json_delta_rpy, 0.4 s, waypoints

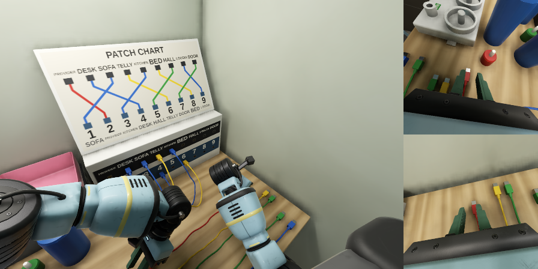R 516 -370 49, 22 -63 -74, -95 -31 -2, 25. L 370 68 54, -22 64 -73, 95 31 -1, 25. Base. Head -22 34. Camera 142 -33 602, 77 -31 -56, -37 -93 0

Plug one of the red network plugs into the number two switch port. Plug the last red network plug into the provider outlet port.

{"right": {"position": {"x": -1.5, "y": -0.1, "z": -4.7}, "rotation": {"roll": 0.1, "pitch": 0.1, "yaw": 0.2}}, "left": {"position": {"x": -1.5, "y": -0.3, "z": -5.5}, "rotation": {"roll": 0.0, "pitch": 0.1, "yaw": 0.1}}, "base": {"forward": -0.1, "left": 0.0, "turn_left": 0.0}}
